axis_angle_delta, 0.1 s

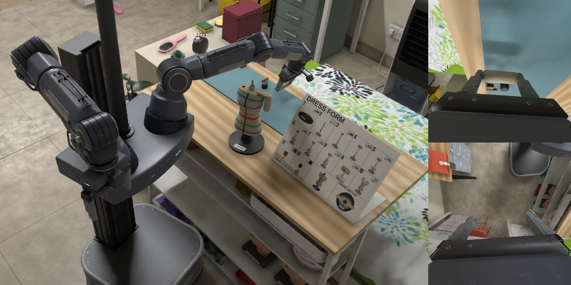R 323 -398 433, 0 0 -100, 0 100 0, 110. L 254 768 64, -33 10 -94, -27 -96 -1, 72. Base. Camera 926 -892 1320, -39 62 -68, 83 55 3

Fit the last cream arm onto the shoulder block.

right position: 0.0 0.0 0.0; rotation: 0.95 -0.30 0.00 0.1
left position: 0.0 -0.4 4.8; rotation: 0.47 -0.18 -0.87 6.9; gripper: 6.3
base: 0.0 0.0 0.0
